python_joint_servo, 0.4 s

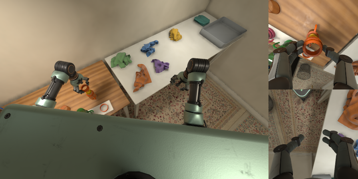R joints 9 3 106 4 -111 -49, 468 -245 247, 7 2 -100, 64 77 6, 51, tips 0 -35 145, 12 34 146, -12 34 146. L joints -4 36 100 37 -94 164, 401 413 189, 0 0 -100, 93 -38 0, 48, tips 0 32 145, 12 -33 146, -12 -32 146. Torso joints 930. Base. Camera 114 9 874, 42 5 -91, 12 -99 0
right.servo_j([0.164, 0.048, 1.851, 0.072, -1.944, -0.857])
right.gripper.move(0.051)
right.move_thumb(0.000, -0.035, 0.145)
right.move_index(0.012, 0.034, 0.146)
right.move_middle(-0.012, 0.034, 0.146)
left.servo_j([-0.067, 0.635, 1.746, 0.637, -1.644, 2.857])
left.gripper.move(0.048)
left.move_thumb(0.000, 0.032, 0.145)
left.move_index(0.012, -0.033, 0.146)
left.move_middle(-0.012, -0.032, 0.146)
torso.move(0.930)
base.move(0.000, 0.000, 0.000)

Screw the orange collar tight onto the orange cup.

right.gripper.move(0.052)
left.servo_j([-0.061, 0.613, 1.718, 0.616, -1.631, 2.829])
left.gripper.move(0.033)
left.move_thumb(0.000, 0.010, 0.138)
left.move_index(0.012, -0.016, 0.142)
left.move_middle(-0.012, -0.015, 0.142)
